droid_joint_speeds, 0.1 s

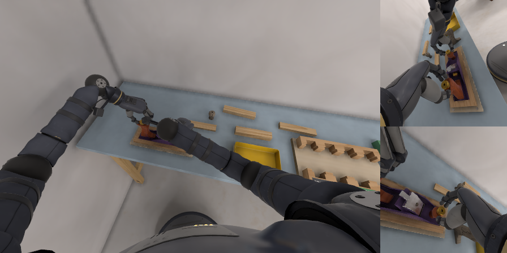R joints 28 5 -53 97 -12 -106 78, 498 -30 85, 0 0 -100, 85 -53 0, 31, tips 15 24 124, 24 70 126, 6 70 125, -10 41 63, -22 40 57. L joints 51 29 -47 73 86 -83 -67, 562 132 138, 0 0 -100, 11 99 0, 31, tips 15 -23 124, 24 -70 125, 6 -69 125, -10 -41 63, -22 -40 55. Torso joints 858. Base. Head -9 55. Camera 121 -12 679, 57 -9 -82, -16 -99 0

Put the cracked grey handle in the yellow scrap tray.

[0.00, 0.01, 0.00, 0.01, 0.00, 0.00, 0.00, 0.63, 0.000, 0.000, 0.000, 0.000, 0.000, 0.000, 0.000, 0.000, 0.000, 0.000, 0.000, 0.018, 0.000, 0.000, 0.000, 0.00, 0.00, 0.00, 0.02, 0.00, 0.00, 0.01, 0.63, 0.000, 0.000, 0.000, 0.000, 0.000, 0.000, 0.000, 0.000, 0.000, 0.000, 0.000, 0.000, 0.000, 0.000, 0.000, 0.000, 0.000, 0.000, 0.00, 0.00, 0.00]
